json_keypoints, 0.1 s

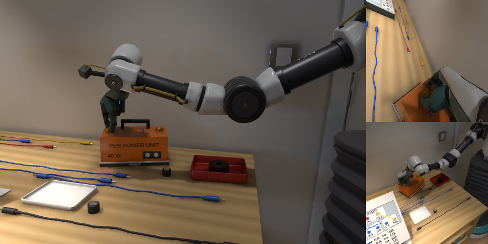R 638 -460 926, 0 0 -100, 42 -91 0, 13, tips 15 28 124, 15 68 126, 7 45 63, -10 41 57, -22 41 51. Base. Camera 540 362 1138, -14 -96 -23, -99 14 3
{"arm": {"points": [637.9, -460.0, 1046.4, 630.9, -445.1, 926.4, 644.9, -475.2, 926.4], "thumb": [15.3, 28.1, 124.1], "index": [15.0, 67.6, 125.8], "middle": [6.8, 45.1, 62.6], "ring": [-10.0, 41.1, 56.6], "little": [-21.8, 41.5, 51.1]}, "base": [0.0, 0.0, 0.000]}

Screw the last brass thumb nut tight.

{"arm": {"points": [637.9, -461.1, 1046.3, 624.2, -450.2, 926.4, 651.6, -472.0, 926.3], "thumb": [15.1, 26.3, 124.0], "index": [15.3, 67.2, 125.7], "ring": [-10.2, 40.8, 56.5], "little": [-21.2, 40.6, 51.7]}, "base": [0.0, -0.1, 0.000]}
